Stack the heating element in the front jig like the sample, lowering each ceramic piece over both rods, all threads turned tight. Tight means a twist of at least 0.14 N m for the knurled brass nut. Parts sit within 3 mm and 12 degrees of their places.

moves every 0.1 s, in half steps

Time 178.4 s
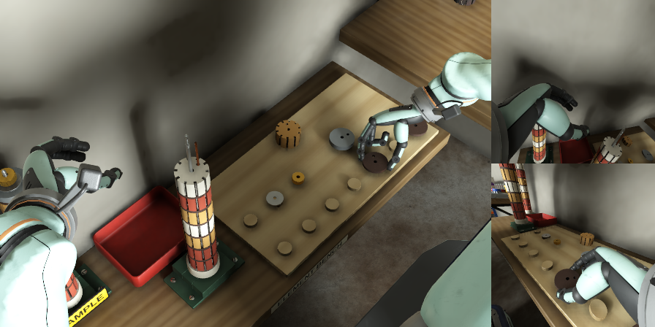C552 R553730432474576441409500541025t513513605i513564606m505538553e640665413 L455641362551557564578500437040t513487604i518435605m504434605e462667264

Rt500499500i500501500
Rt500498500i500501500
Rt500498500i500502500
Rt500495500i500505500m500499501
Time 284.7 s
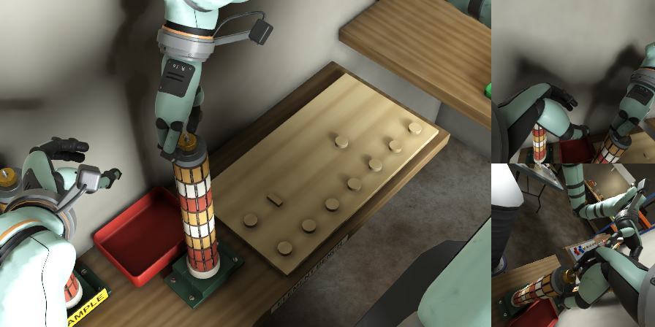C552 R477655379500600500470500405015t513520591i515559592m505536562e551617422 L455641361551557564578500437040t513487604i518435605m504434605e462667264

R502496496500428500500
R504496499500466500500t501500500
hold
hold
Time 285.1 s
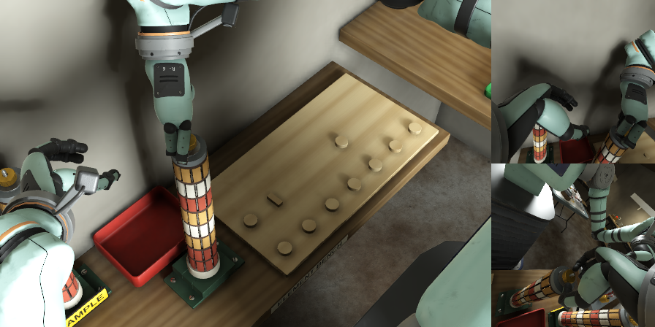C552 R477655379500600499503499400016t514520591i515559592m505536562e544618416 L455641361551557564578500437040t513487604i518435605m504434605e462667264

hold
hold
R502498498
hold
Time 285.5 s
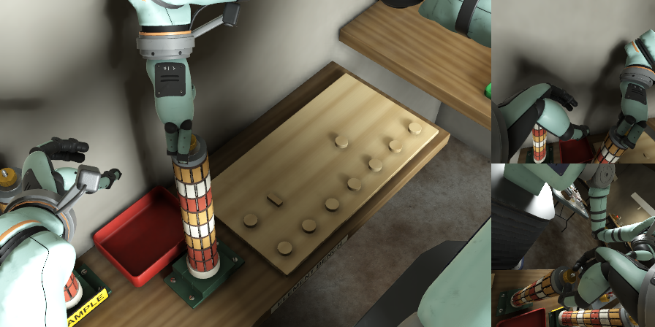C552 R477655379500600500502500400016t514520591i515559592m505536562e544618416 L455641361551557564578500437040t513487604i518435605m504434605e462667264

R504498501
hold
hold
hold
Rt500503500i500497500
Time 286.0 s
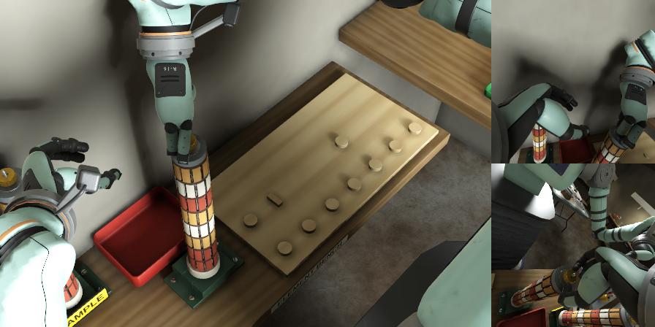C552 R477655379500600500502500400016t514520591i515559592m505536562e544618416 L455641361551557564578500437040t513487604i518435605m504434605e462667264

Rt500505500i500494500
hold
Ri500494500
Rt500497499i500498499
Rt500501498i501496497m500500499
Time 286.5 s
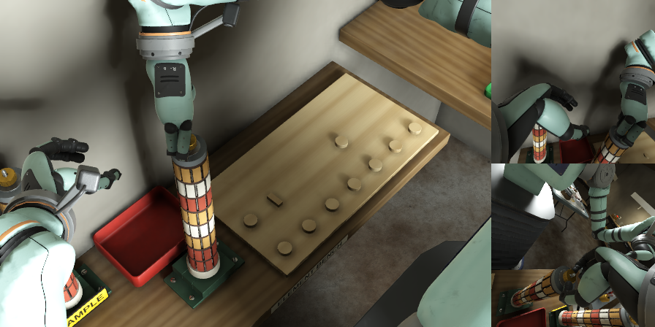C552 R477655379500600500502500400010t514522591i515553592m505536562e544618416 L455641361551557564578500437040t513487604i518435605m504434605e462667264

Rt501506497i502492496m500500497
Rt501510496i502490494
R504496501500506500500m500500497
R504496501502540500500t501509497i502490496m500500497
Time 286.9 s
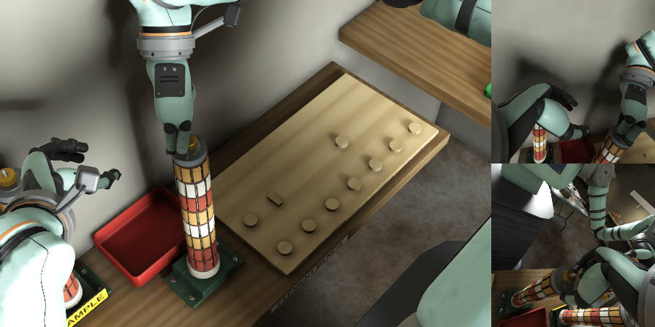C552 R477655379501600500496500400008t514524590i515553591m505537559e545618417 L455641361551557564578500437040t513487604i518435605m504434605e462667264

R504496502502576500500t501505499i501494498
R506498503500592502500t501506498i501492497m500500497e558482552
R504498502500594502500t501507497i501491496
R504498501500594502500t502509496i502490495m500500498
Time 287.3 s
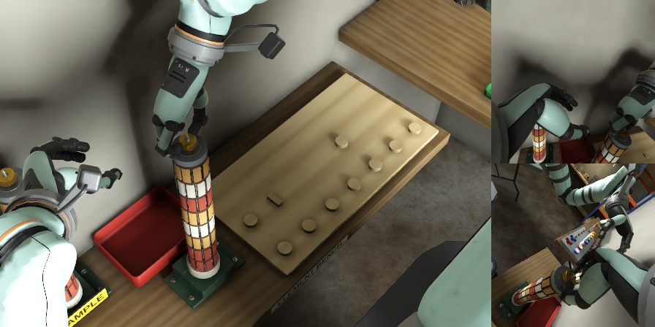C552 R477655380501600501433502425008t514524591i515552592m505537555e556613427 L455641361551557564578500437040t513487604i518435605m504434605e462667264

R504498501500594502500t502510496i502489495m500500498
R504498501498594502500t502511495i502488494
R504498499498594502500m500501498
R504498499500594502500
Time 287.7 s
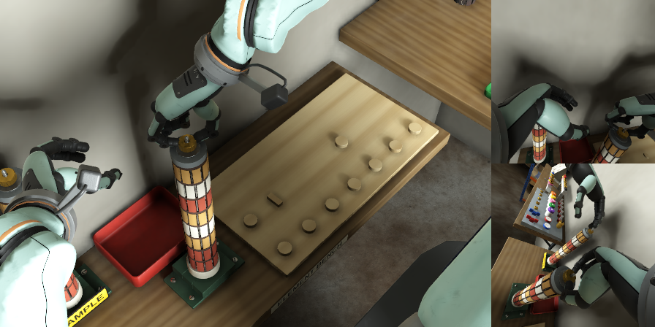C552 R478655380501600500401501488008t514524591i515552592m505537553e560598427 L455641361551557564578500437040t513487604i518435605m504434605e462667264

R502498498502594500500
R502498498500596500500
R502498498502596502500
R504498499502594500500
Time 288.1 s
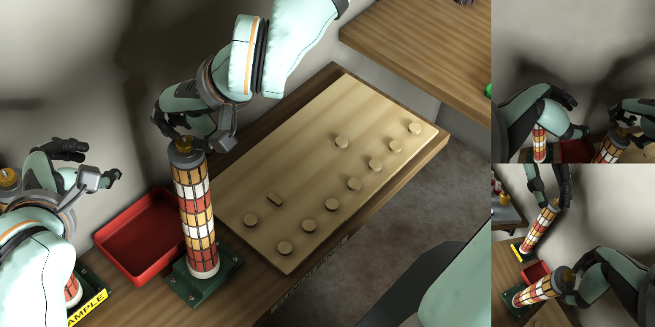C552 R478655380500600499418500557008t514524591i515553592m505538553e552586415 L455641361551557564578500437040t513487604i518435605m504434605e462667264

R504498499502588500500
R502498500502556500500
R502498500
hold
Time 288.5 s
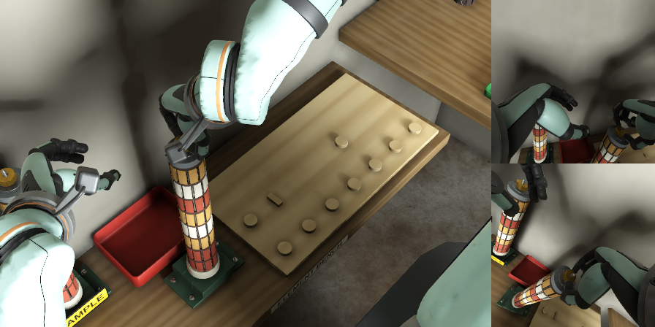C552 R478655380500600500441500581008t514524591i515553592m505538553e545580404 L455641361551557564578500437040t513487604i518435605m504434605e462667264

hold
Rt503509496i502490495
Rt502506498i501493497
R502498498502496500500t500501500i500499500
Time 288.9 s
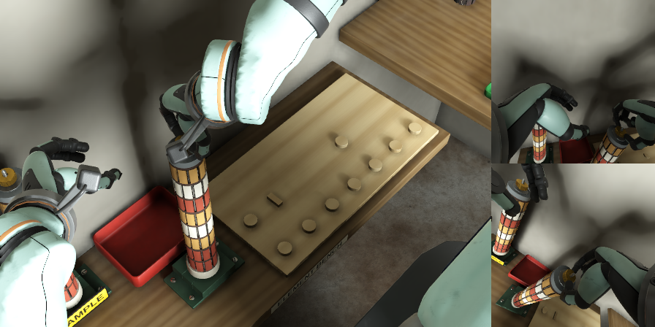C552 R478655380500600500440500580009t514524591i515553592m505538553e545580404 L455641361551557564578500437040t513487604i518435605m504434605e462667264

R502498500500480500500t499499500i499501500
R502498500500446500500t499498500i500502500
R502498502500418500500t499497500i500502499
R502498502500408500500t500497500i500503500
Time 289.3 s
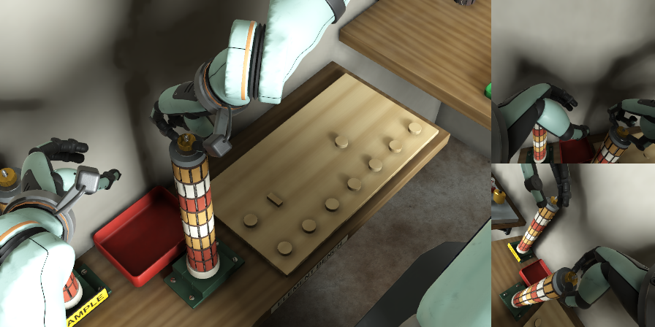C552 R478656380501600500411500545012t513521591i515555592m505538553e551586414 L455641361551557564578500437040t513487604i518435605m504434605e462667264

R502498502500406500500t500496500i500503500
R502498500498406500500i500503500
R500496498498408500500t500499500i499503500m500499503
R500496500500408502500t500501500i499502500m500499506
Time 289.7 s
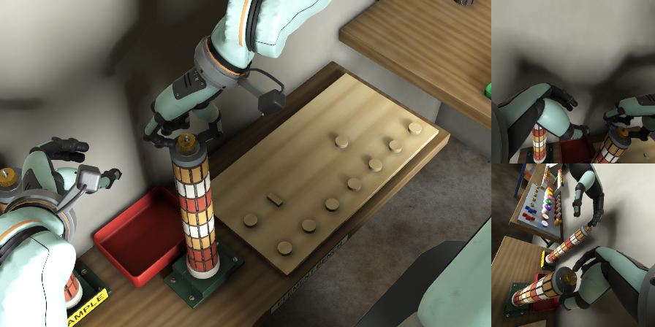C552 R477655380501600501403501476017t513518591i514558592m505537554e559598426 L455641361551557564578500437040t513487604i518435605m504434605e462667264

R500498500498408502500t501502500m500498506
R502498500498408500500m500500505
R502498498500406500500m500500504
R502498498500406502500m500501503
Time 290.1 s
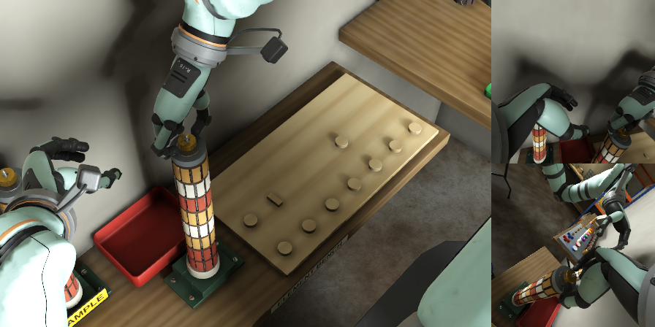C552 R477656380501600500435501424015t514520591i514559592m505536560e557612427 L455641362551557564578500437040t513487604i518435605m504434605e462667264

R502496496500406502500
R503496494500406500500
R502498496500422500500
R502498498502458500500
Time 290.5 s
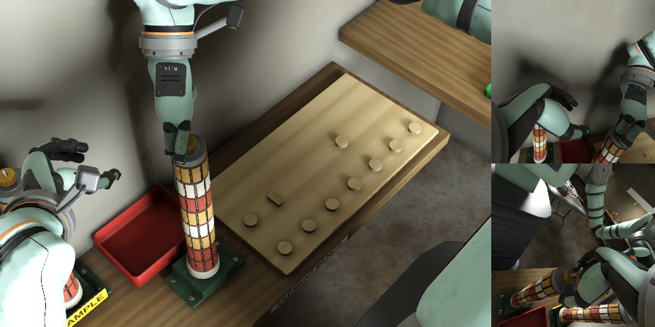C552 R477656379500600499497499400015t514520591i514559592m505537562e546617418 L455641361551557564578500437040t513487604i518435605m504434605e462667264

R504496499502488500500
hold
hold
hold
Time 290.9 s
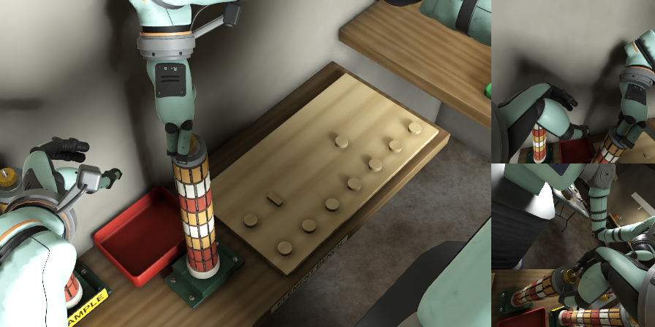C552 R477655379500600500502500400015t514520591i514559592m505537562e545617416 L455641361551557564578500437040t513487604i518435605m504434605e462667264

Rt500501500i500498500
Rt501505500i501495500
Ri501495500
Ri501495500
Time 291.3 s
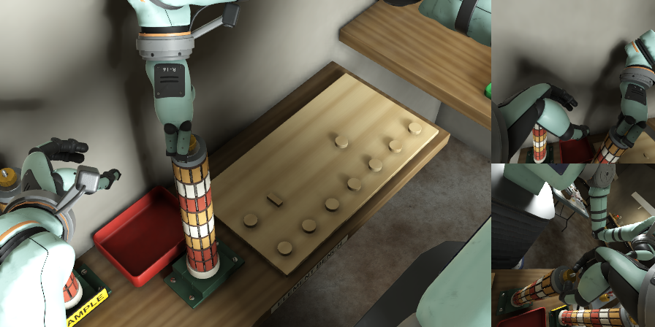C552 R477655379500600500502500400010t515524591i515555592m505537562e544617416 L455641361551557564578500437040t513487604i518435605m504434605e462667264

Rt500497500i501495500
Rt500500498i500497498
Rt500505497i501494496m500500498
Rt501511496i502492495m500500497
R504496501500502500500t501510496i502491495
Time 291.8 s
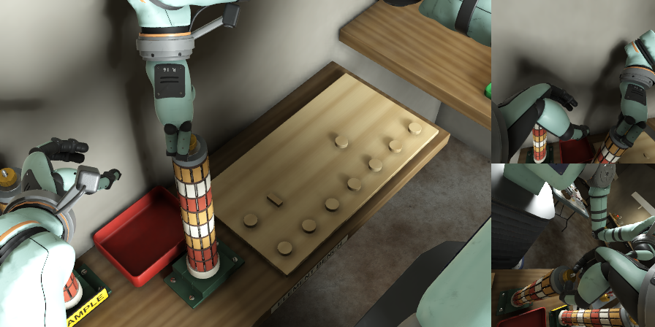C552 R477656379500600500502500400009t515523590i515553591m505537561e544617416 L455641361551557564578500437040t513487604i518435605m504434605e462667264

R504496501500532500500t501511496i502489495m500500497
R504498502500570500500t501512495
R506498503500590500500i501488494m500500497
R506498503500594502500
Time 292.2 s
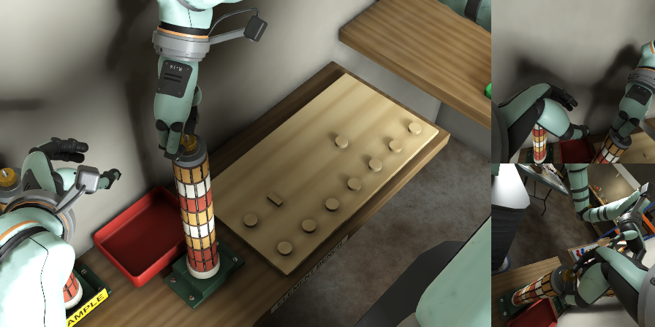C552 R477655379501600501459501409008t514524590i515553591m505537557e553616424 L455641361551557564578500437040t513487604i518435605m504434605e462667264

R504498501500594502500m500500497
R504498501498594502500
R504498501498594502500
R504498499500594500500m500501498e503438490
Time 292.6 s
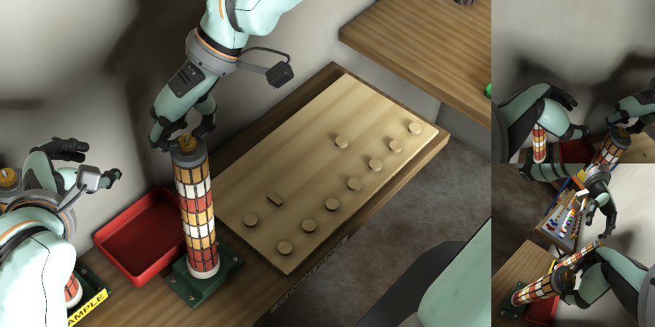C552 R477656380500600500409501459008t514524590i515553591m506537555e560603428 L455641361551557564578500437040t513487604i518435605m504434605e462667264

R504498499500594500500
R502498498500594502500
R502498498500594502500
R504498499502596500500
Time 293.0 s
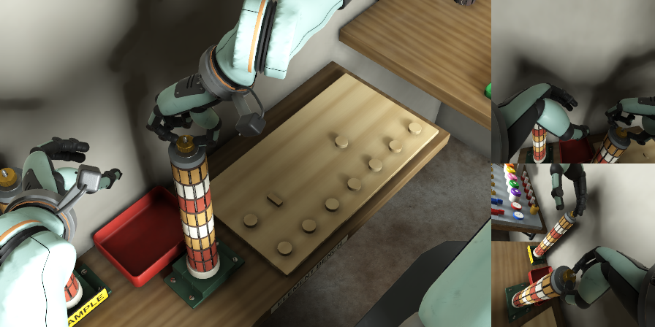C552 R478655380500600499404500529008t514524590i515553591m506538553e555592421 L455641361551557564578500437040t513487604i518435605m504434605e462667264

R504498499502596498500
R502498498502592500500
R502498498502562500500
hold
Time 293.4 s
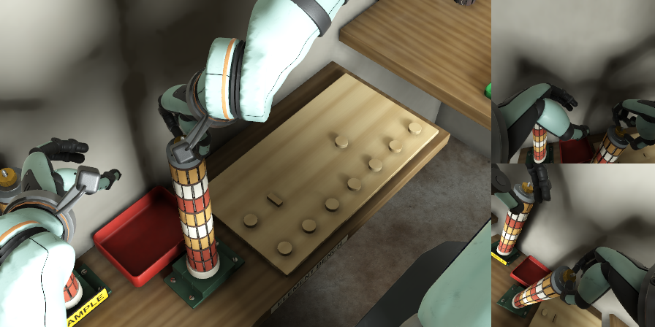C552 R478655380499600499437500577008t514524590i515553591m505538553e545582406 L455641361551557564578500437040t513487604i518435605m504434605e462667264

hold
hold
R504498501
Rt501508497i501492497
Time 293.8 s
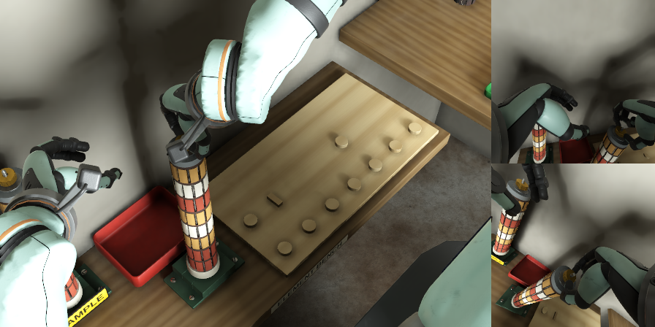C552 R478655380500600500440500580008t514524590i515553591m505538553e545582405 L455641362551557564578500437040t513487604i518435605m504434605e462667264

R502498498502498500500t500502499i500498499
R502498498500484500500t500499500i500501500
R502498500500448500500t500498500i500502500
R502498502500420500500t500497501i500502500
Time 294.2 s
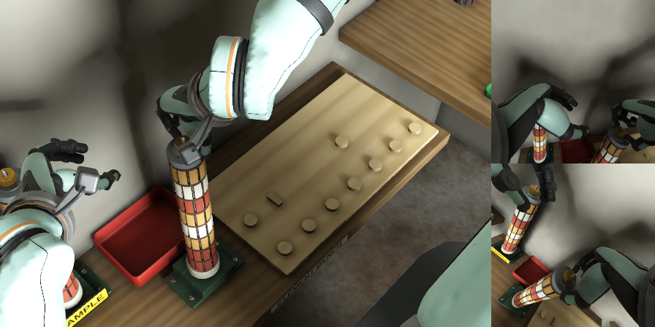C552 R478656379500600500426500568010t514523590i515555592m506538553e548585410 L455641361551557564578500437040t513487604i518435605m504434605e462667264

R503498504500410500500t500497500i500502500
R502498502498406500500t499496500i499503500e548554565
R500496500498406500500
R500496498500406502500t500499500i500502500m500499502
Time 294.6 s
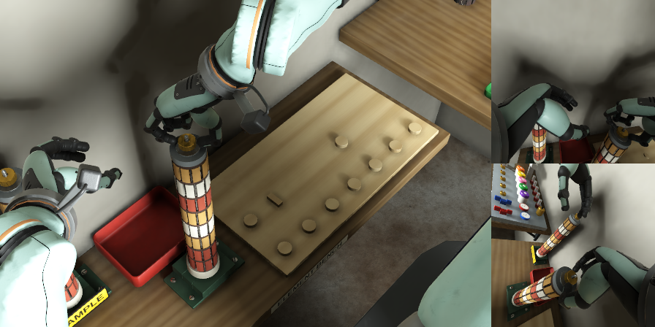C552 R478656380501600500400501504016t514519591i514557592m505538553e558596424 L455641362551557564578500437040t513487604i518435605m504434605e462667264

R500496498500406502500t500501500m500499505
R500498500498408500500
R502498500498408500500m500500505
R502498498498406502500m500500505
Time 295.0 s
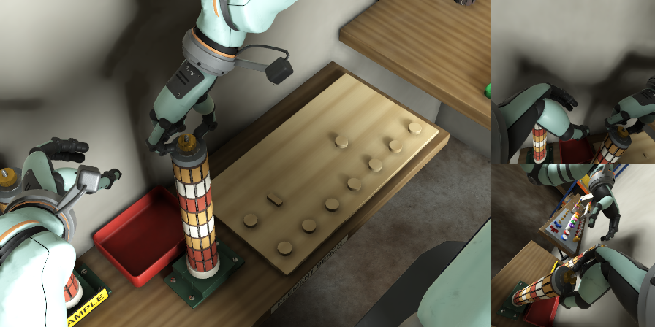C552 R477656380501600501422501438015t514520591i514558592m505537558e559608428 L455641361551557564578500437040t513487604i518435605m504434605e462667264

R502498498500406502500
R502496498500408500500
R502496496500408500500
R503498494500418500500m500500501
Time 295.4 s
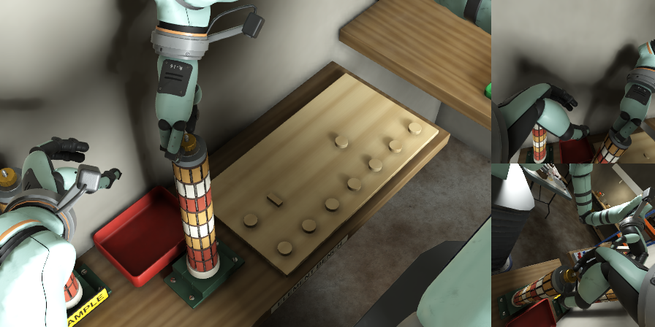C552 R477655379500600500482500402015t514520591i514558592m505537562e549617421 L455641361551557564578500437040t513487604i518435605m504434605e462667264

R502498496500454500500
R504496501502486500500
hold
hold
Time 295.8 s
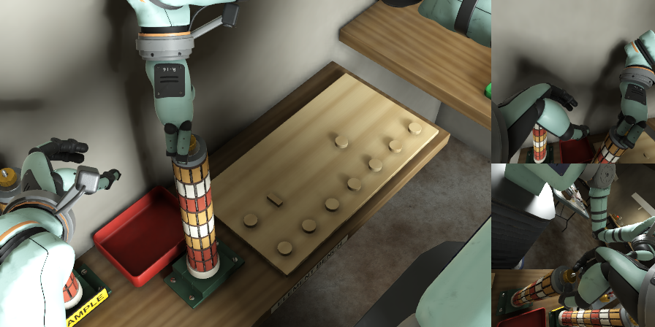C552 R477656379500600500503500400015t514520591i514558592m505537562e544617416 L455641361551557564578500437040t513487604i518435605m504434605e462667264

hold
R502498498t501501500i500499500
Rt501505500i500495500
hold
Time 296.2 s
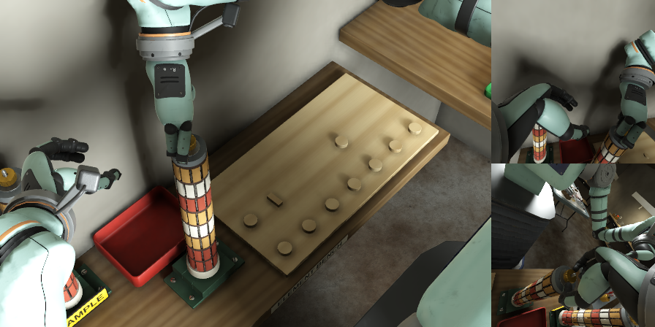C552 R477656379500600500503500400013t514521591i514557592m505537562e544617416 L455641361551557564578500437040t513487604i518435605m504434605e462667264

Ri500495500
Rt500500499i501495500
Rt500501499i501496498m500500499
Rt500506497i501492496m500500497
Rt501511495i502490493
Rt501511495i502490494m500500497
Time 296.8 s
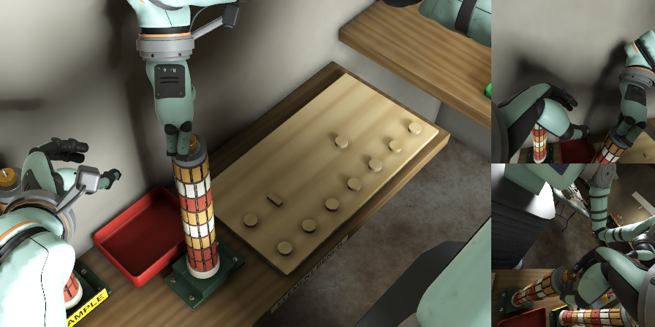C552 R477656379500600500502500400008t514524590i515552591m506537560e544617416 L455641361551557564578500437040t513487604i518435605m504434605e462667264

R504496501500528500500t501512495i502488494m500500497
R504496502500568500500
R504496502500590502500m500500497
R506496503500594502500t502512495
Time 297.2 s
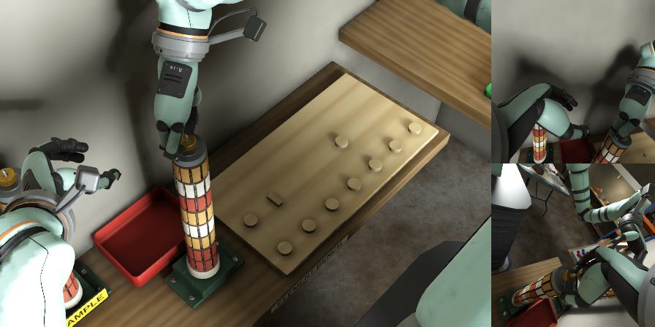C552 R477656379500600501460501408008t514524590i515553592m506537557e553616424 L455641361551557564578500437040t513487604i518435605m504434605e462667264

R504496502500594502500
R502496500500594502500m500500498
R504496499498594500500e518442504
R506496499498594500500
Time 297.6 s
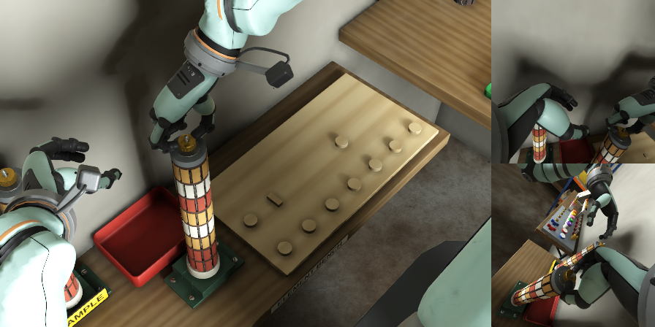C552 R477656380501600501410501457008t514524590i515552592m506537555e560605428 L455641361551557564578500437040t513487604i518435605m504434605e462667264

R504498499500594502500m500501498
R504498499500594502500
R504496499500594500500
R502496500500596500500
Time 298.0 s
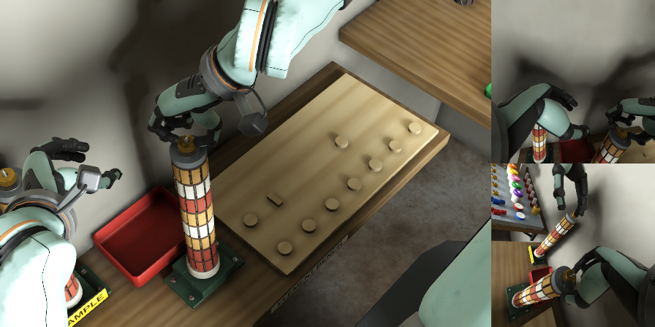C552 R478656380500600499404500527008t514524590i515552592m506538553e555593422 L455641361551557564578500437040t513487604i518435605m504434605e462667264

R502496498502596500500
R504496499502594498500
R504496499502566498500
R504496499502528500500
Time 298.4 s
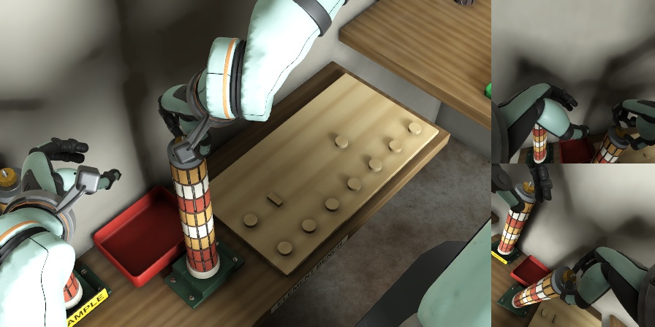C552 R478656380500600500438500579008t514524590i515552592m506538553e546583407 L455641361551557564578500437040t513487604i518435605m504434605e462667264

hold
hold
hold
hold
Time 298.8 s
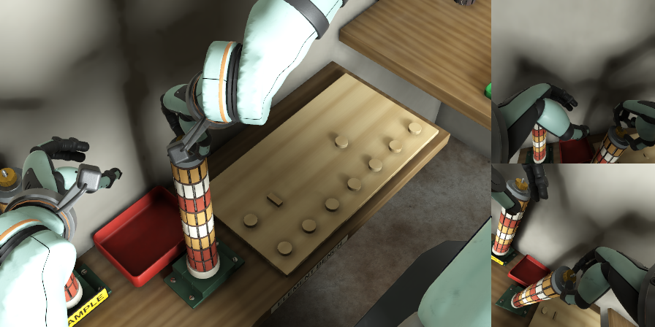C552 R478656380500600500441500580008t514524590i515552592m506538553e545582406 L455641362551557564578500437040t513487604i518435605m504434605e462667264

hold
R500496498
R502496498
hold
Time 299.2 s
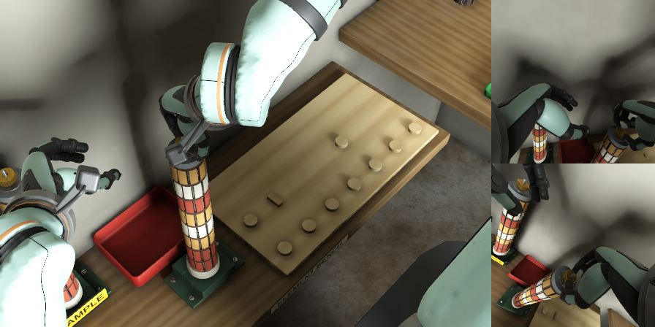C552 R478656379500600500441500580008t514524590i515552592m506538553e545582405 L455641361551557564578500437040t513487604i518435605m504434605e462667264

hold
hold
R502496500500496500500t502508497i502492496
R502496500500488500500t500502499i500498499
R502496500500456500500t500499500i500501500
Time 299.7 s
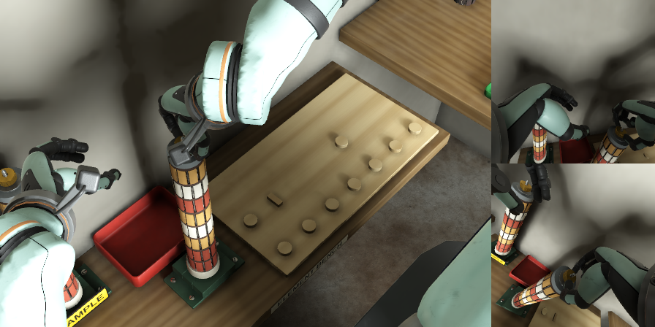C552 R478656379500600500437500578008t515524591i515553592m506538553e546583407 L455641361551557564578500437040t513487604i518435605m504434605e462667264

R502496500500424500500t499498500i499502500
R504498502500410500500t499497500i500502500
R504498502500408500500t499497500i500502500
R502498500498408500500t499496500i499503500
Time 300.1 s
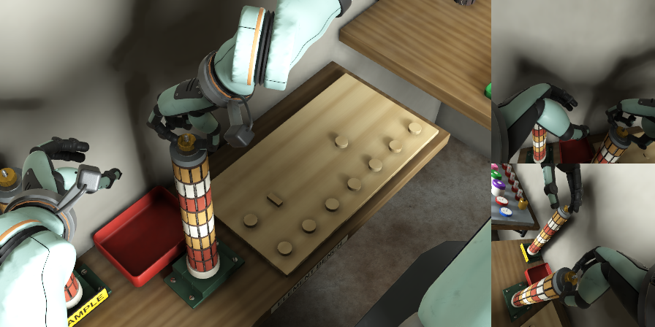C552 R478655380500600501403500525013t514521591i514555592m506538553e555594422 L455641362551557564578500437040t513487604i518435605m504434605e462667264

R500498500498408500500
R500498500500406500500t500499500i500503500m500499504
R500498498500406500500t501501500i500502499m500498506
R500498498498408502500m500499507
